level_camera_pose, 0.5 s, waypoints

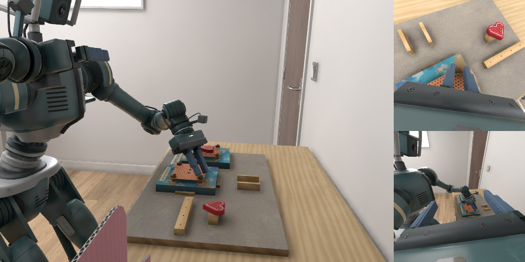R -230 41 664, 27 7 96, 94 -24 -24, 110. L 21 375 972, 43 79 -43, -72 1 -69, 20. Base. Camera 458, 1 25 97, 100 -2 0
R442510416527507596594476476110 L505594493543579457428501431020 B500500500

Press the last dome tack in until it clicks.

L505593493543579457428501431000
